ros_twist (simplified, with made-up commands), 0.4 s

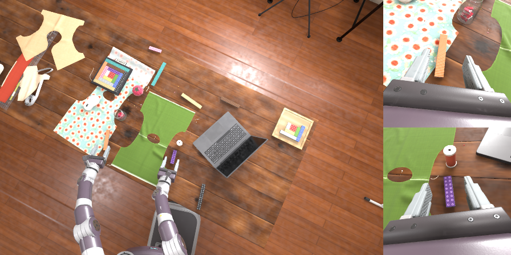R 605 88 923, 82 -4 -57, -3 -100 2, 62. L 596 500 923, 83 6 -55, 7 -100 1, 62. Base. Camera 631 -32 2226, 14 4 -99, 20 -98 -1

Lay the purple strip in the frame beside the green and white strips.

right_twist: {linear: {x: 0.000, y: -0.001, z: 0.000}, angular: {x: 0.00, y: 0.00, z: 0.00}}
right_gripper: {position: 0.062}
left_twist: {linear: {x: 0.020, y: 0.013, z: -0.003}, angular: {x: 0.00, y: 0.00, z: 0.00}}
left_gripper: {position: 0.062}
cmd_vel: {linear: {x: 0.000, y: 0.000}, angular: {z: 0.000}}
